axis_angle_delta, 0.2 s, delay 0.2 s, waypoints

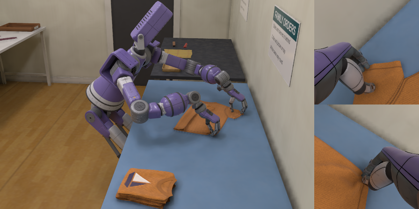R 618 -198 816, 5 1 -100, 100 0 5, 0, tips 17 48 121, 21 57 126, 5 52 124, -13 49 122. L 704 99 820, 3 0 -100, -100 0 -3, 38, tips 15 -20 124, 21 -73 125, 4 -73 125, -12 -74 121. Base. Camera 913 -1797 1720, -33 85 -42, 93 36 0

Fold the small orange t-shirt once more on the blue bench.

right position: 0.0 0.1 -0.2; rotation: -0.39 0.88 0.25 0.8; thumb: 0.3 3.0 -1.9; index: -0.1 -2.6 -1.2; middle: 0.0 -0.9 -0.6; ring: 0.0 0.0 0.0
left position: 0.0 0.0 -0.4; rotation: -0.05 1.00 0.05 0.9; gripper: 3.8; thumb: 0.0 0.0 0.0; index: 0.0 0.0 0.0; middle: 0.0 0.0 0.0; ring: 0.0 0.0 0.0
base: 0.0 0.0 0.0
